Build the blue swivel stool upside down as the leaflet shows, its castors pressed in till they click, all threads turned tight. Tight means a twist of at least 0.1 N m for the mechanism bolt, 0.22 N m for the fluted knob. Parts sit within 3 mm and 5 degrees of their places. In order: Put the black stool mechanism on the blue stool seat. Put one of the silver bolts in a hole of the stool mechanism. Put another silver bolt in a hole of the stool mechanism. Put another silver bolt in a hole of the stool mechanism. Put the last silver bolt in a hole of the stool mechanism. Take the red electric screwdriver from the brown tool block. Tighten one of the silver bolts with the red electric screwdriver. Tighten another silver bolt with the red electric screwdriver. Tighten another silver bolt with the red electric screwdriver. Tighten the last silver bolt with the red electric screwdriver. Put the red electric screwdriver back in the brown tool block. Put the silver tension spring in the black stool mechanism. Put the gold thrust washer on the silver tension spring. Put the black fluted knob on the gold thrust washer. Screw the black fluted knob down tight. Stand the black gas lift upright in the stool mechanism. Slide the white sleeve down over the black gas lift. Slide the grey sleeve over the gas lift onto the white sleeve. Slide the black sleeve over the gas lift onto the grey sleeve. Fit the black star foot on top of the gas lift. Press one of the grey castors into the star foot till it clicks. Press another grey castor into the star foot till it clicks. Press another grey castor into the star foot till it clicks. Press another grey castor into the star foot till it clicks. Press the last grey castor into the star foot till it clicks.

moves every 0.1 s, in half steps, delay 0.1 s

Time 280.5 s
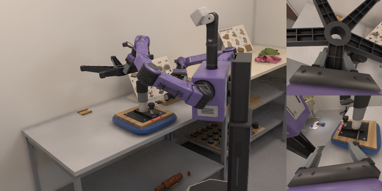C520 R548671782471548417406500533088e644629807 L473623720456582537565500576045e502600618

L617486556505522506500
L606508552505516506500
L579528537505510504500
L550536522
L521530507504502502500
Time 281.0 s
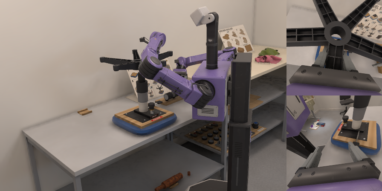C520 R548671782471548417406500533088e644628807 L497622732460580545576501565045e504595626

hold
hold
hold
hold
L502494499504500505500
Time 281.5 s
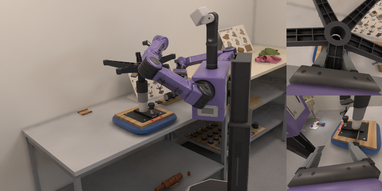C520 R548671782471548417406500533088e644628807 L499627733461580546576500565045e504595626

hold
hold
L502494499505500504500
hold
hold
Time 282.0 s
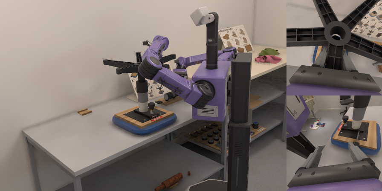C520 R548671782471548417406500533088e644628807 L499627733461580546576501565045e504595626

hold
L501494502505500504500
L501496502
L501500502
L502506499
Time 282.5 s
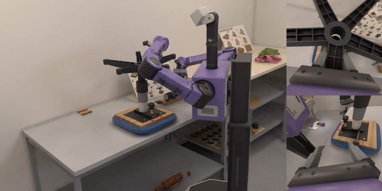C520 R548671782471548417406500533088e644628807 L499627733460579547576500565045e503595626

L502508499
L502510499
L502508499
L502508499
hold
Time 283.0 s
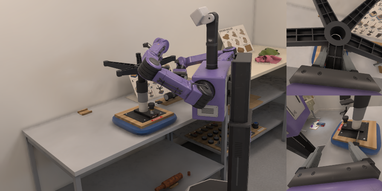C520 R548671782471548417406500533088e644628807 L499629733460579547576500564045e503596626

hold
hold
hold
L502508499e494510502
L502522499
L502538499
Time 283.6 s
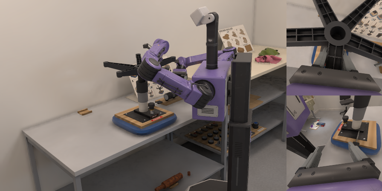C520 R548670782471548417406500533088e644628807 L499632733460579547576500565045e503597626

R502500499 L502544499
L502538499
L502530499
L502514499
L502504499
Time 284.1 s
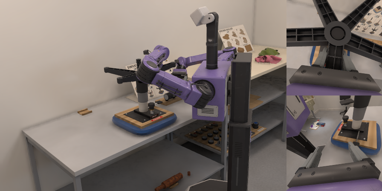C520 R548671782471548417406500533088e644628807 L499641733460579547576500565045e500600626

hold
hold
hold
L500498500500500500517
hold
hold
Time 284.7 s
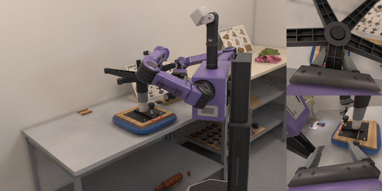C520 R548671782471548417406500533088e644628807 L499641733460579547576500565062e500600626

L502502499501500502500
hold
hold
hold
hold
hold
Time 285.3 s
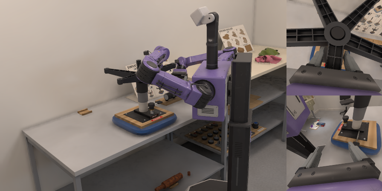C520 R548671782471548417406500533088e644628807 L499641733460579547576500565062e500600626

hold
L499502498
hold
hold
L500500500
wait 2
R507502519500500497471 L500476500
R516506541500502490500 L500452500e507488499
R527512568502510473500 L499420498e514478499
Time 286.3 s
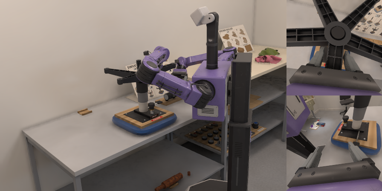C520 R548671783471548417406500533088e644628807 L499641733460579547576500565062e500600626

R536516583501516456500 L498402491e518474494
R537516587502522440500 L487396464e520474470
R536516583504526434500 L477400434e519484443
R534516577507530431500 L465412406e516498419
R533516576510532431500 L457424389e517510408
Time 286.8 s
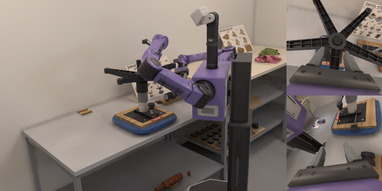C520 R555673797477555420413524542059e642627808 L498624730460579547576500565062e504596622

R533516576510534431500 L455434380e518520403
R534516577511536433500 L453442377e521526406
R534516577515538435500 L453448374e523530409
R533516578517538437500 L452454373
R533516578518540438500 L451456371
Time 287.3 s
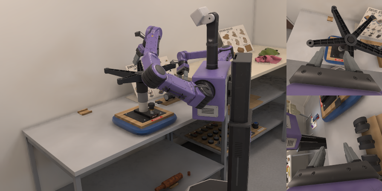C520 R563677816491570429451559565059e638627810 L488607704460578548576500564062e508600602

R533518578519542440500 L451460371
R533518578523544442500 L451460371
R534518577524544443500 L451462368
R534516577526546445500 L451464368
R533516578527546446500 L450466367e524534456
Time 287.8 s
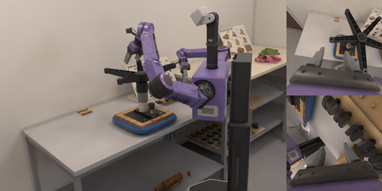C520 R570681832504581441501559581059e633628813 L478598677460578548577500564062e515606586

R534518580529548450500 L448470368
R534520580532548450500 L449472372
R534520580535550453500 L457478392
R534520580536550455500 L468482416
R536524586537550459500 L481490452
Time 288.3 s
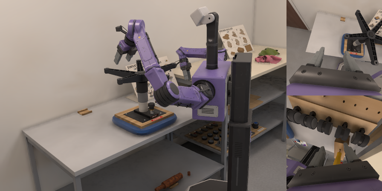C520 R576684847516587453544536582059e628632815 L469592652460578548577500564062e520612578

R537530590535546463500 L490496477
R532532581525534473500
R525532564515520483500
R514522537508508491500 L500500500
R506512518
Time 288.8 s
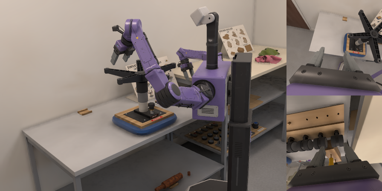C520 R584689865526590466574503567059e621638818 L465590644460578547576500564062e520613577

hold
hold
hold
hold
hold
hold
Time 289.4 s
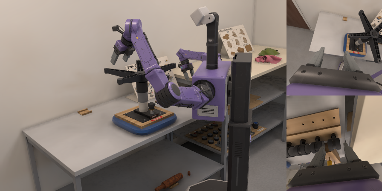C520 R585692868528591468576500565059e619640818 L465590644460579547576500565062e520612577

hold
R504518495
R507536489501502502500
R514558482
R517566479501504502500
R516566478
R514558482500504503500
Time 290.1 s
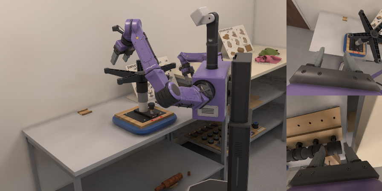C520 R587700866527591468576500565059e622638817 L465590644460579547576500565062e520612577

R510538487
hold
R502506499
hold
hold
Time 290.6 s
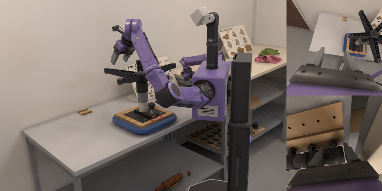C520 R589708863526591468577501563059e624637817 L465590644460579547576500565062e520612577

R500500500500500500460
R500500500500500500460
R500500500500500500460
R500500500500500500490
R500500500500500500490
R500500500500500500490
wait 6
R502480499
R502456496
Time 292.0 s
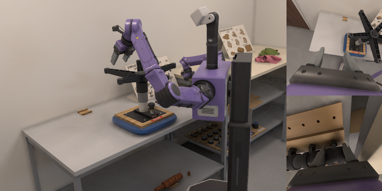C520 R589708863526591468577501563051e624637817 L465590644460579547576500565062e520612577

R503424490
R503406485502502499500
R501406479502504499500
R498422478502504499500e524480492
R498454484500504500500
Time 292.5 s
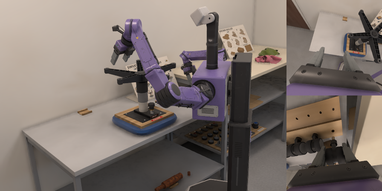C520 R589693861526591469578500563051e628631815 L465590644460579547576500565062e520612577

R499478493
hold
hold
hold
hold
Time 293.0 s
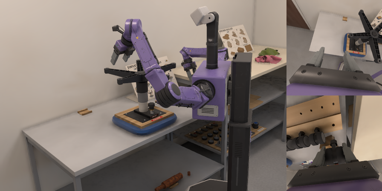C520 R589688860525591468579500561051e631630814 L465590644460579547576500565062e520612577

R499492498 L500492500
R499480498e500480500 L500480500e498482501
R500464500e500462500 L500464500e500464500
R500448500e500446500 L502450499e500448500
R500436500e500442500 L502438499e500440503
R500432500e502442499 L502432499e499436506
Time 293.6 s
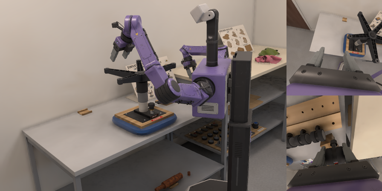C520 R589683859525591468579500561051e631625814 L465585644460579547576500565062e520607577

R500436500e502444499 L500436500e498440504
R500444500e500444500 L500444500e498444501
R500444500e500444500 L499444498e500444500
R502444499e500444500 L499446498e500446500
R500446500e500446500 L499446498e500446500
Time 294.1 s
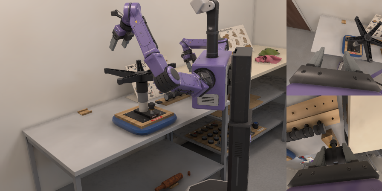C520 R589669859525591468579500561051e631613814 L466572644460579547576500565062e520595578

R502446499e500446500 L500448500e500446500
R500448500e500448500 L500448500e502448499
R500448500e500448500 L500448500e502448499
R500448500e500448500 L502450499e500450500
R500454500e500450500 L502456499e500454497
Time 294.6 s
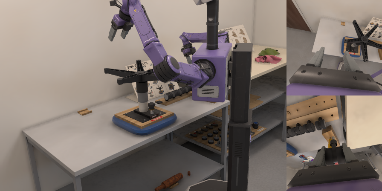C520 R589659859525591468579500561051e631601814 L465561644460579547576500565062e520583578

R500466500e500456500 L500468500e501464494
L500482500
hold
hold
hold
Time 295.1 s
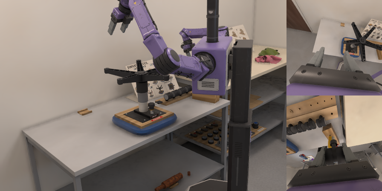C520 R589652859525591468579500561051e630594814 L466554644460579547576500565062e520577577

hold
R501496494
R496492478
R490486455500502500500
R480474422503506500500
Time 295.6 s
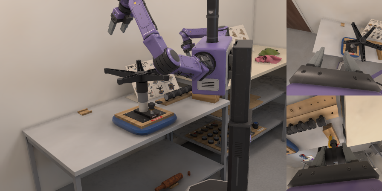C520 R589651859525591468579500562051e631593814 L466554644460579547576500565062e520576577

R472466395504512499500
R461458378506520501500
R453456374507526502500
R446456375510534503500e540500477
R440456377510540503500e526506485
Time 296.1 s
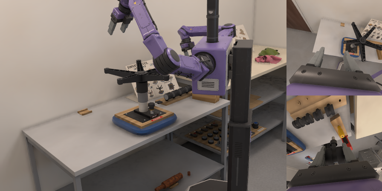C520 R581644835521593470586497552051e641589809 L466554643460579547576500565062e520576577

R434456379510546503500e517514492
R429454383510548503500e506520501
R425454386511548504500
R420452387509548505500
R414452392508548504500
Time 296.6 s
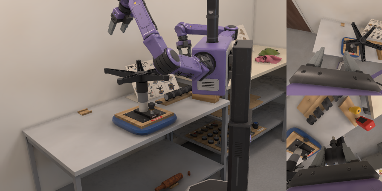C520 R569636813511596473597496524051e644592807 L466554644460579547576500565062e520577577

R409454396506548505500
R405454399505548506500
R401454402505548506500
R398454407503548508500
R393454411503548508500
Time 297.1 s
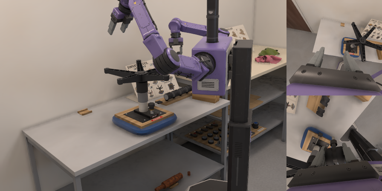C520 R550626791499597477599499489051e630597815 L466554644460579547576500565062e520577577

R388454417501550507500
R383456421499550508500e356504513
R380458426499550508500
R377458429497548510500
R373460434497548510500
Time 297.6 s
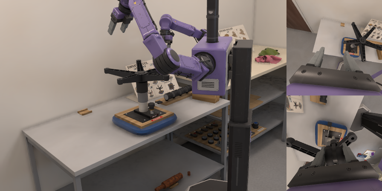C520 R527617774487597482589503455051e602598819 L466554644460579547576500565062e520576577

R370460439496548511500
R367464446496548511500
R364466451494548512500
R361468458494548512500
R359470462493548513500
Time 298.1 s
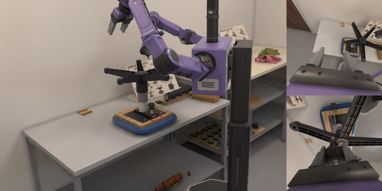C520 R497609760474596486566507425051e574595812 L465554644460579547576500565062e520576577

R357474469493548513500
R356478474491548515500
R354484481491546515500
R353490487489544516500
R354498494490540513500
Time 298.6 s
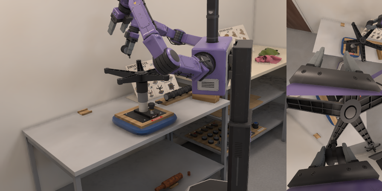C520 R467604755463592492536506407051e554592798 L465554644460579547576500565062e520576577

R353508500490536513500
R360524505493528511500
R373542509495522509500
R406556509498514507500
R442560510498508504500
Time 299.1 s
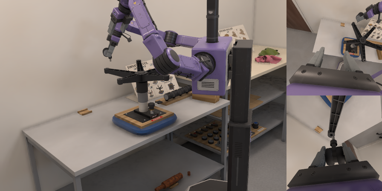C520 R438608755455589495515502401051e539590777 L465554643460579547576500565062e520576577

R474544505
hold
R498506501
R500502500
hold
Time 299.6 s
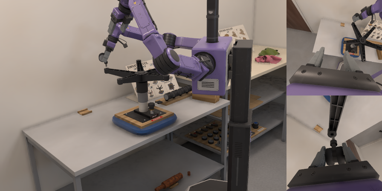C520 R432615756454589496512502401051e537592771 L465554644460579547576500565062e520576577

hold
hold
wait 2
R501500502503500500500
R501502504504500502500
R499508506504500502500
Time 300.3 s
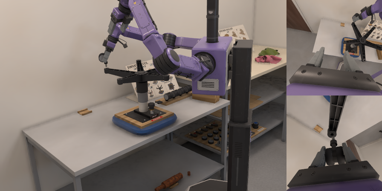C520 R432615756454589496512502401051e536593770 L465554644460579547576500565062e520576577

R501514504
R501516502
R501518502
R500516500
R500518500
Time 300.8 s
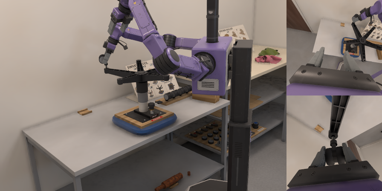C520 R432618757453588497512504401051e537595772 L465554644460579547576500565062e520576577

R500518500
R501518502
hold
hold
hold
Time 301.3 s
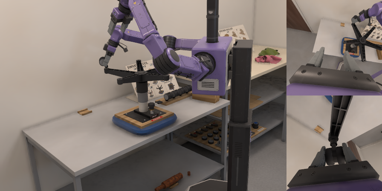C520 R432621757453588497512504401051e537597773 L465554644460579547576500565062e520577577

hold
R497506500499500498500
R493514501499500496500
R490520503498500494500
R488520504498500494500
R490520503498500494500
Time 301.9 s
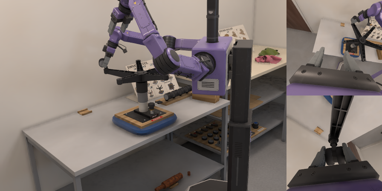C520 R431624757455589497512502401051e536597771 L466554644460579547576500565062e520576577

R492520503
R497514502
R498512501
hold
R500510500499500498500
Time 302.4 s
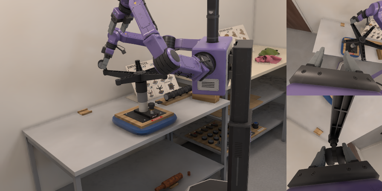C520 R430626757457590496512501401051e535596766 L466554643460578547576500565062e520576577

hold
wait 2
R497518502
R494526502
R491534502499500496500
R488540501
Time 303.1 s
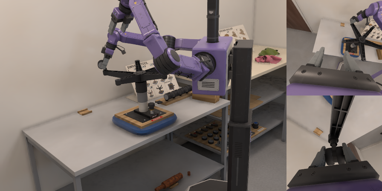C520 R429626757457590496513501401051e535595765 L466554643460578547576500565062e520576577

L494502502
hold
R498522501500502497500
R504508502
R510494500501502502500
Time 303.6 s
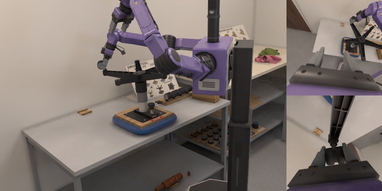C520 R429627757457590495513501401051e534594761 L466554643460578547576500565062e520577577

R519482498501502504500
R522472496502500506500
R522470496502500506500e513514540
R515476496
R507486499
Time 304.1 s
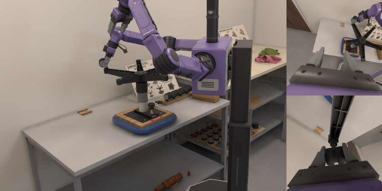C520 R432623757454589497512503401051e537597772 L465554644460579547576500565062e520577577

R500492500500500500500
hold
hold
hold
R503498500
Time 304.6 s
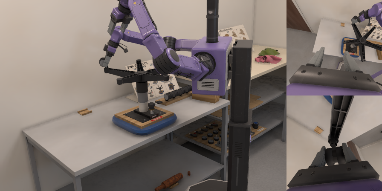C520 R432622757454588497512503401051e537598773 L465554644460579547576500565062e520576577

R501504502500500500512
R501506502
hold
hold
R500502500
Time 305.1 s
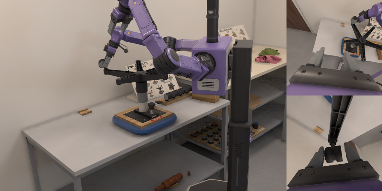C520 R433623757453588497512503401063e537599774 L465554643460579547576500565062e520576577

hold
hold
hold
hold
R500476500
R500452500
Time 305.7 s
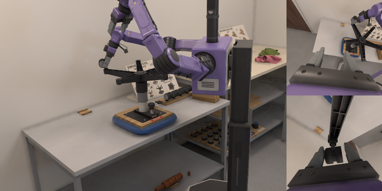C520 R433623757454588497512503401063e537599774 L465554643460579547576500565062e520576577

R500424500
R505416504
R522430521500498500500
R543456543502496499500
R569486570502490496500
